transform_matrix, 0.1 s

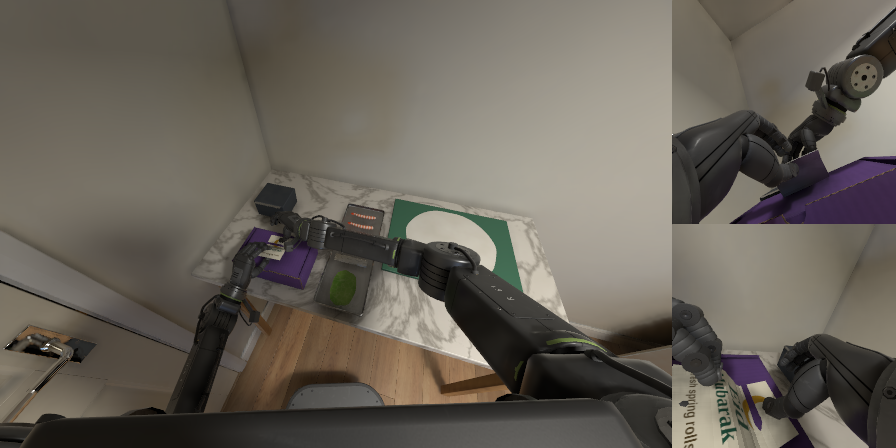R 566 169 98, 13 54 -83, 81 42 40, 46, tips 14 10 104, 17 69 105, 3 70 105, -10 70 102, -23 72 92. L 474 180 119, 79 -50 -35, -41 0 -91, 17, tips 12 -24 104, 16 -53 105, 4 -54 104, -10 -54 102, -23 -53 92. Base. Head -2 50. Camera 128 -2 657, 64 -2 -77, -3 -100 0
right matrix: -0.566 0.814 0.127 0.566 0.726 0.420 0.545 0.169 0.390 0.401 -0.829 0.098; gripper: 0.046; thumb: 0.014 0.010 0.104; index: 0.017 0.069 0.105; middle: 0.003 0.070 0.105; ring: -0.010 0.070 0.102; little: -0.023 0.072 0.092
left matrix: -0.456 -0.406 0.792 0.474 -0.868 0.003 -0.497 0.180 0.200 -0.914 -0.354 0.119; gripper: 0.017; thumb: 0.012 -0.024 0.104; index: 0.016 -0.053 0.105; middle: 0.004 -0.054 0.104; ring: -0.010 -0.054 0.102; little: -0.023 -0.053 0.092
base: 0.000 0.000 0.000
head: -0.030 0.878

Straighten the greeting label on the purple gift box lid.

right matrix: -0.568 0.812 0.133 0.567 0.727 0.419 0.545 0.168 0.387 0.406 -0.828 0.094; gripper: 0.053; thumb: 0.007 0.004 0.103; index: 0.017 0.070 0.105; little: -0.024 0.072 0.091
left matrix: -0.455 -0.407 0.792 0.475 -0.867 0.003 -0.498 0.180 0.200 -0.914 -0.354 0.119; gripper: 0.035; thumb: 0.013 -0.011 0.104; index: 0.017 -0.059 0.106; middle: 0.004 -0.058 0.105; ring: -0.010 -0.059 0.102; little: -0.024 -0.061 0.092
head: -0.028 0.878
